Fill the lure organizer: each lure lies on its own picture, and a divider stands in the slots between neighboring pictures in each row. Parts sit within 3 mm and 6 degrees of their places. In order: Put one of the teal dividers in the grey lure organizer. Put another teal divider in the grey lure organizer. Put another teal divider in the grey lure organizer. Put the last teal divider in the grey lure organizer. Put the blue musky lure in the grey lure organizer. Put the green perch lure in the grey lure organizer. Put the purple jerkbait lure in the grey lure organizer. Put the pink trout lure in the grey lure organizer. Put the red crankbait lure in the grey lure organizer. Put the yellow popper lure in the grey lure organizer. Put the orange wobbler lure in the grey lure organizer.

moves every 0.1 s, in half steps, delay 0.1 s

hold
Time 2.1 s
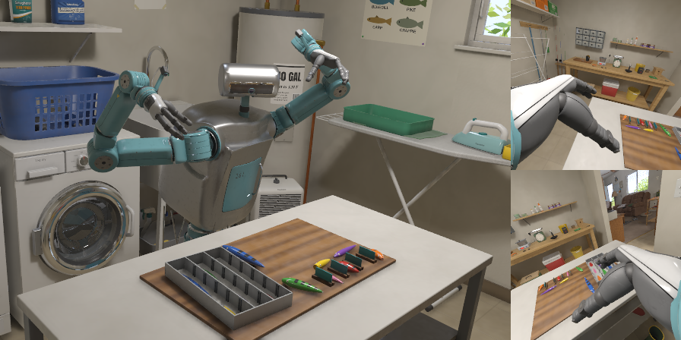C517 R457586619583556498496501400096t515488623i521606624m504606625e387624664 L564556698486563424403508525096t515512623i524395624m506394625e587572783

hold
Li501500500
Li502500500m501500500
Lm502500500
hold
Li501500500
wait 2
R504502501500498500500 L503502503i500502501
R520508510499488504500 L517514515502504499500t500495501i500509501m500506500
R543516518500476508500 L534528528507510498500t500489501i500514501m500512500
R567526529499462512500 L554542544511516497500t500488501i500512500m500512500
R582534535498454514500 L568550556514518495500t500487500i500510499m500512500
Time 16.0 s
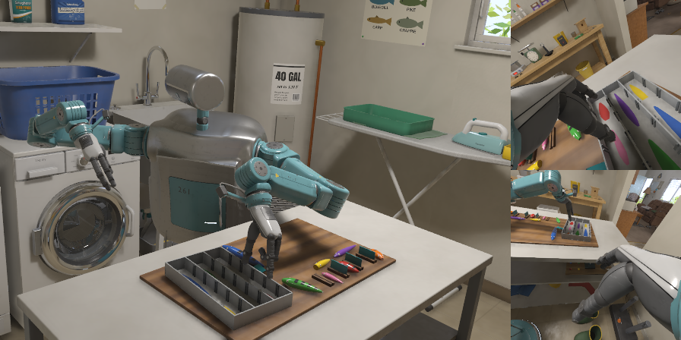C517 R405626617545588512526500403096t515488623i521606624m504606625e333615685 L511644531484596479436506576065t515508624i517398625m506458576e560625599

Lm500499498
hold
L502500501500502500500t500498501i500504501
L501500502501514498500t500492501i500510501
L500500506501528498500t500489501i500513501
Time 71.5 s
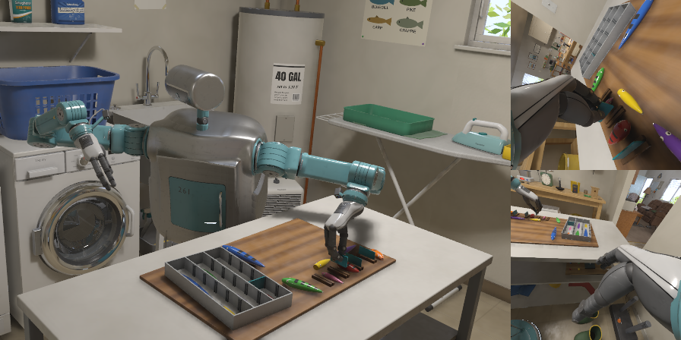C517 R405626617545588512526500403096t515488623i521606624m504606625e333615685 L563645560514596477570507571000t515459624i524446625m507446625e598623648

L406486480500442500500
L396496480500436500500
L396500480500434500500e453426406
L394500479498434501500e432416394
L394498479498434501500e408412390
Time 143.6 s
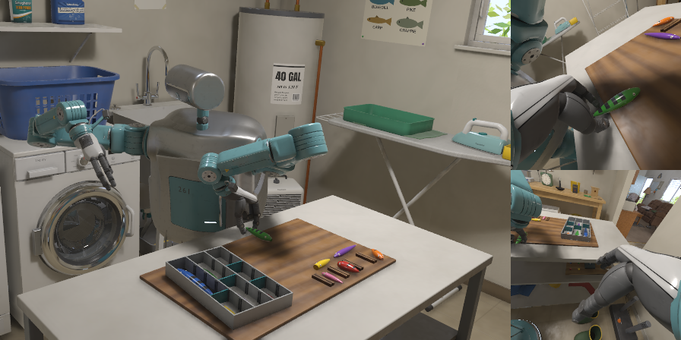C517 R405626617545588512526500403096t515488623i521606624m504606625e333615685 L507658615518597481429500429018t516476624i515430626m506456574e541586600

hold
Lt500497500i500504500
L501500498t499495500i500506500
Li500507500
Lt500495500i501507500
Lt500496500i501507500
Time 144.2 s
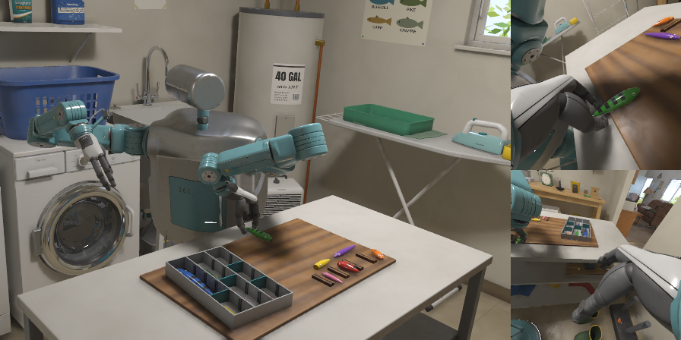C517 R405626617545588512526500403096t515488623i521606624m504606625e333615685 L507658615518597481429499429011t515472624i515436626m506456574e541586600

Lt500496500i501507500
Lt500496500i500507500
Lt500495500i500507500
Lt500499500i500503499
Lt500495498i501507497m500500499
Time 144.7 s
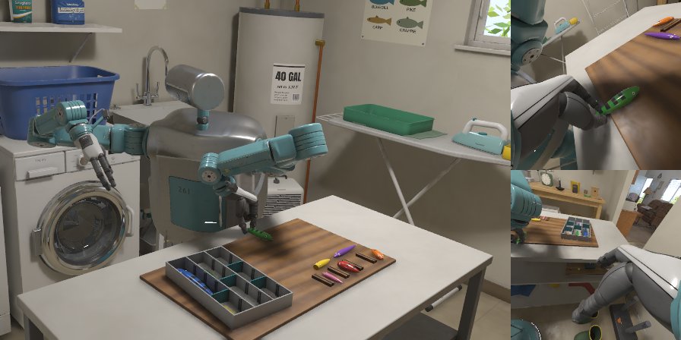C517 R405626617545588512526500403096t515488623i521606624m504606625e333615685 L507658615518597481429499429003t515467625i516443627m506456574e541586600

Lt501492497i502509496m500500497
Lt501491497
L502500501t501490497i502509497m500500497
Li501509497m500500497
Lm500500497
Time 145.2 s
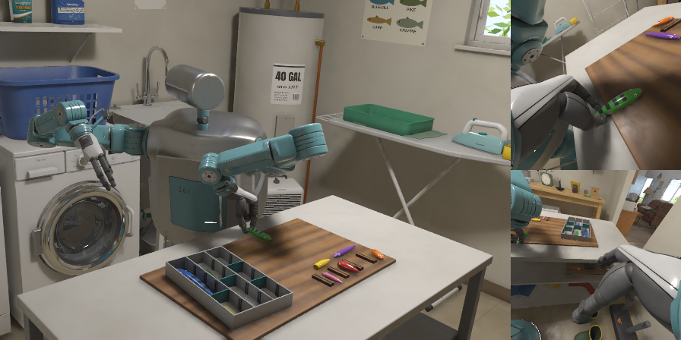C517 R405626617545588512526500403096t515488623i521606624m504606625e333615685 L507658615518597481429499429001t515467624i517444626m506456570e542586600

Li501510497m500500497
Lm500500497
Lm500500497
Lm500500497
hold
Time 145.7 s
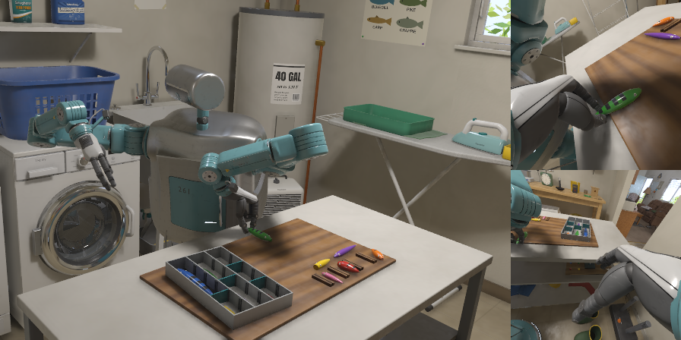C517 R405626617545588512526500403096t515488623i521606624m504606625e333615685 L507658615518597481429499429001t515467624i516445626m506456565e542586600

Lm500500497
hold
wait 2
L500498500
L500484500
L500470500
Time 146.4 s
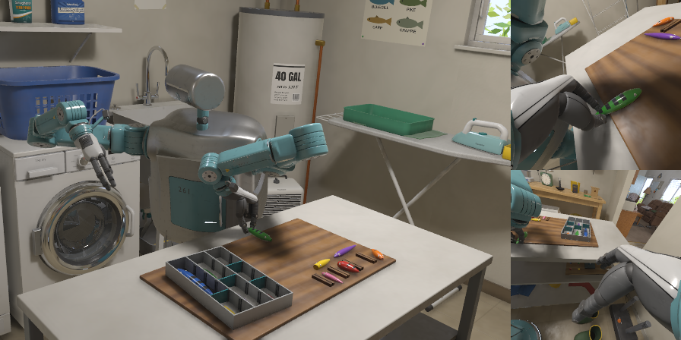C517 R405626617545588512526500403096t515488623i521606624m504606625e333615685 L507657615518597482429500429002t515467624i516445626m506456563e542586600

L500464500
L500468500
L501482498
hold
L500500500
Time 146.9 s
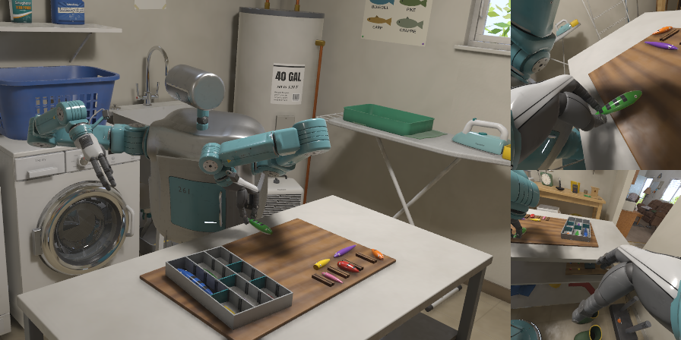C517 R405626617545588512526500403096t515488623i521606624m504606625e333615685 L507651615518597481429499429002t515467624i516445626m506456563e544583602

hold
hold
L501472498500498500500e505484512
L498448493500492500500e509474519
L492448475501472502500e517484515
L489464456503452503500e517502505
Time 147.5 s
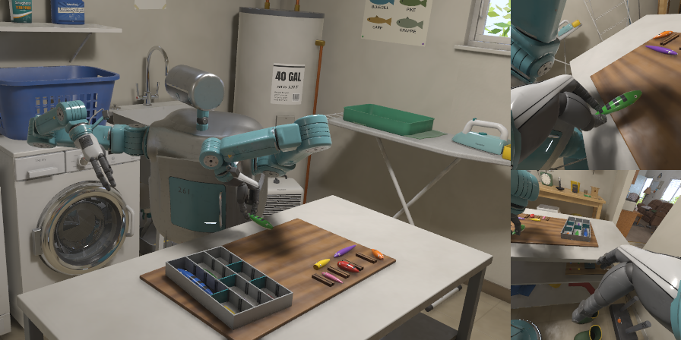C517 R405626617545588512526500403096t515488623i521606624m504606625e333615685 L507644614518597482433499426002t515467624i516445626m506456563e546580605

L489482443503440505500e515510500
L485496442503438505500e511512497
L487500442501438504500
L487500442500438506500
L487500441500436506500
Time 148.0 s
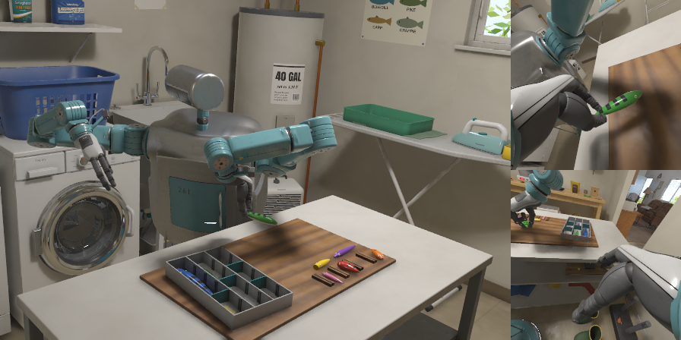C517 R405626617545588512526500403096t515488623i521606624m504606625e333615685 L503640600520598496481500402002t515467624i516445626m506456563e549584604

L487500442498436506500e507512496
L487500442498438506500e513516497
L489500443496438505500e519524497
L489502443496438505500e524532496
L489500443496438507500e522530496
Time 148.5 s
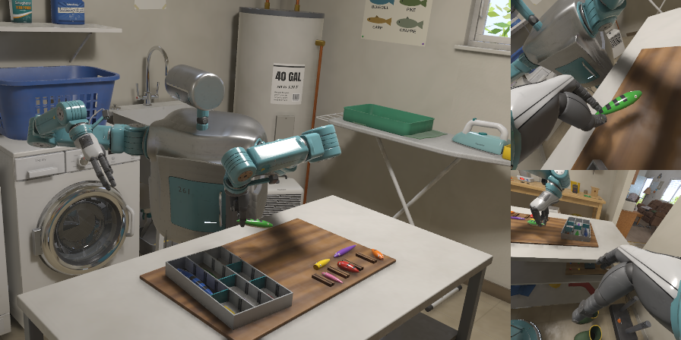C517 R405626617545588512526500403096t515488623i521606624m504606625e333615685 L499641583514599506544499410001t515467624i516445626m506456563e553590602

L488498445496438507500e525532499
L488500445495436505500e525528501
L486500444495436503500e521524499
L486498444495438503500
L488498445495438505500
